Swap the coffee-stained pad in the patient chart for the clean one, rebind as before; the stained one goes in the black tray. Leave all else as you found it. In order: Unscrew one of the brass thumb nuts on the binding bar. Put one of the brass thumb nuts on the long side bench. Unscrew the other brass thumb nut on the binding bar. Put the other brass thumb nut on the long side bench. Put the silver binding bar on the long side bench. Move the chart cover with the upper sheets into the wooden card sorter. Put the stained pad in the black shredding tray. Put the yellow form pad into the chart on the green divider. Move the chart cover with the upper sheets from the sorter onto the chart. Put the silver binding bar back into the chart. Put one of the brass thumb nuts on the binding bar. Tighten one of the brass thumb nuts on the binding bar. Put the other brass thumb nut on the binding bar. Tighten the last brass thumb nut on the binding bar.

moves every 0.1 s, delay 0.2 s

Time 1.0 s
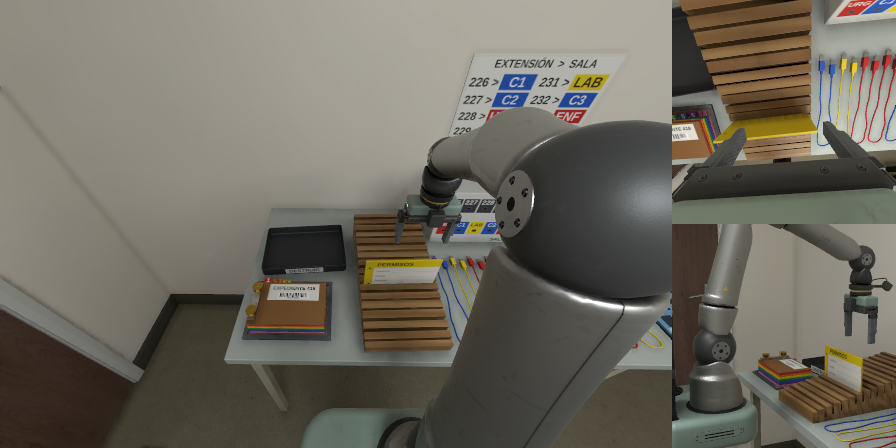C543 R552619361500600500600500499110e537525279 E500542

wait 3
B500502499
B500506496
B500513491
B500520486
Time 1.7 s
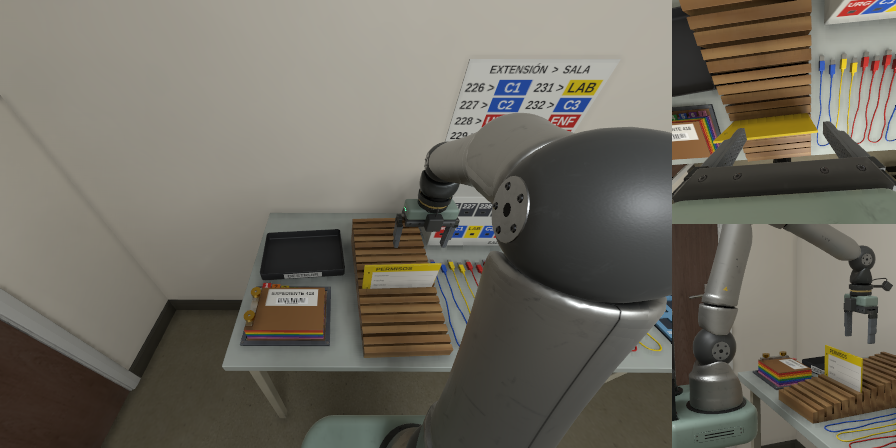C542 R552619361500600500600500500110e536525279 E500542

B500526482
B499531478
B498537474
B498543471
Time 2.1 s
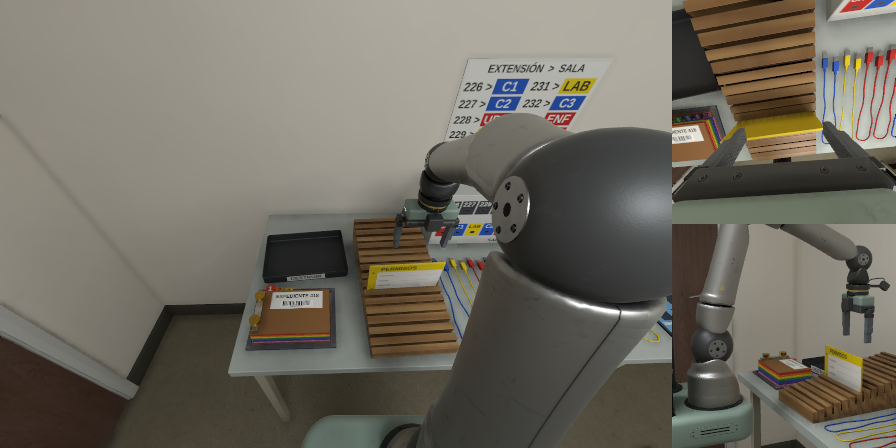C542 R552619361500600500600500500110e535525279 E500542

B497548468
B495553465
B493557462
B490561459
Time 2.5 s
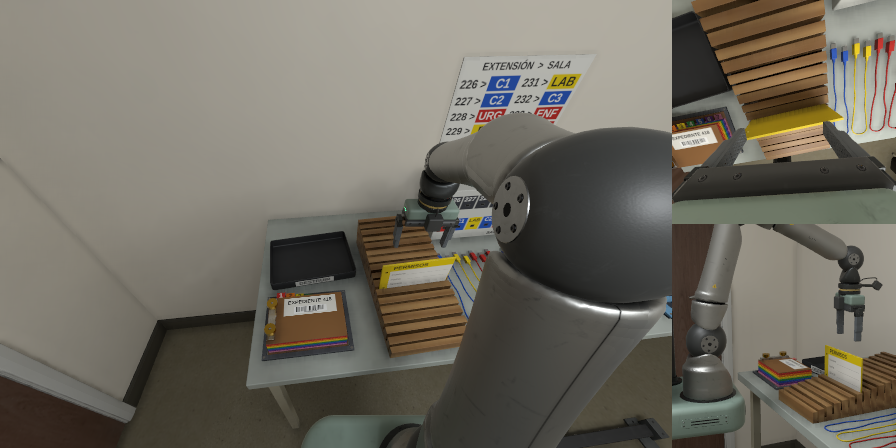C542 R552619361500600500600500500110e536525278 E500542

B488563457
B486565456
B483566455
B480567454
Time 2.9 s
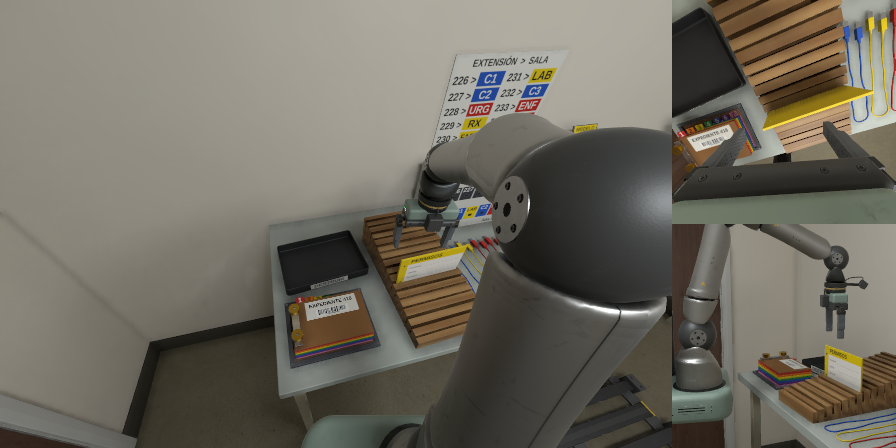C542 R552619361500600500600500500110e537525279 E500542

B478567454
B476566454
B473563454
B472561455
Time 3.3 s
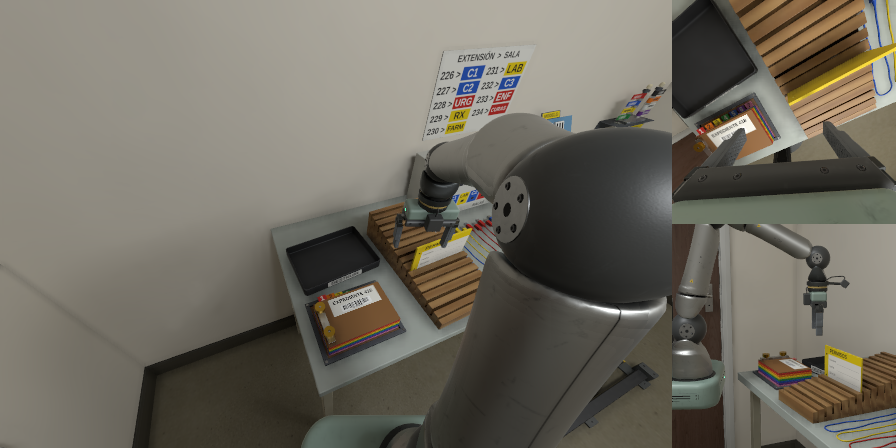C542 R552619361500600500600500500110e537525279 E500542

B472558457
B470554459
B470549461
B471545463
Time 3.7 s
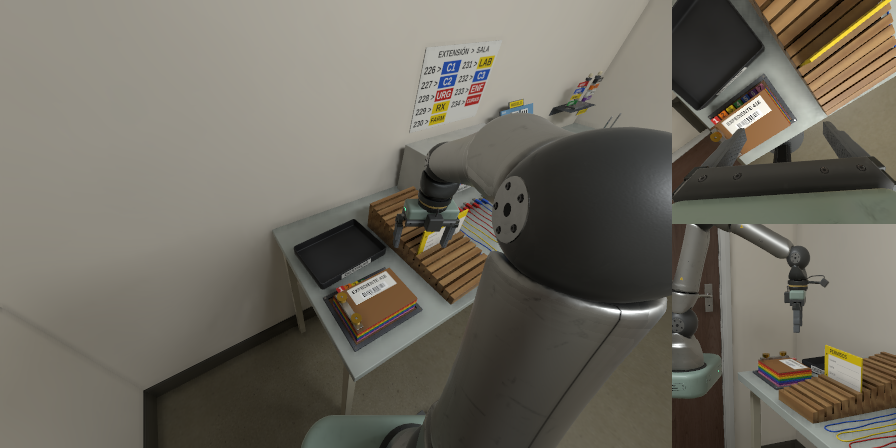C542 R552619361500600500600500500110e537525278 E500542

B473541467
B475536470
B476530473
B479525477
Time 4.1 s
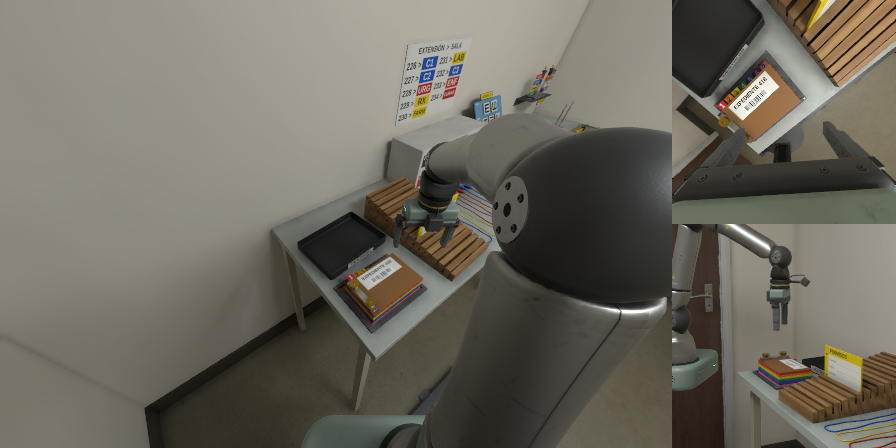C542 R552619361500600500600500500110e537525279 E500542

B483521481
B487516485
B491511490
B494506494
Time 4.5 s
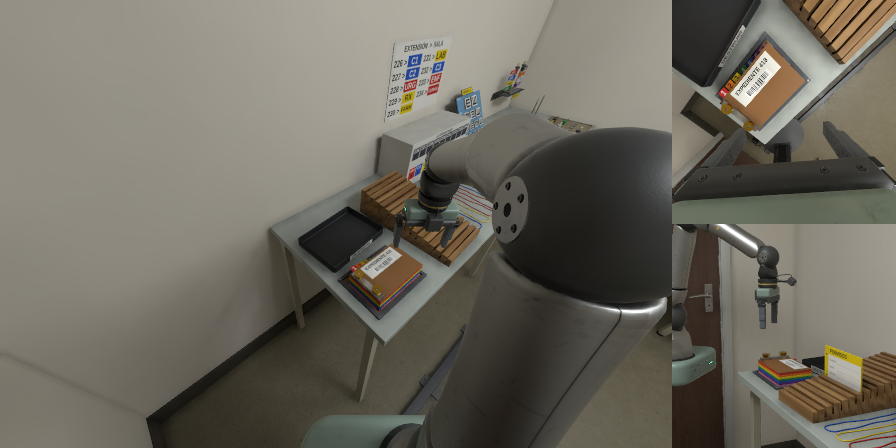C542 R552619361500600500600500500110e537525279 E500542

hold
hold
hold
hold
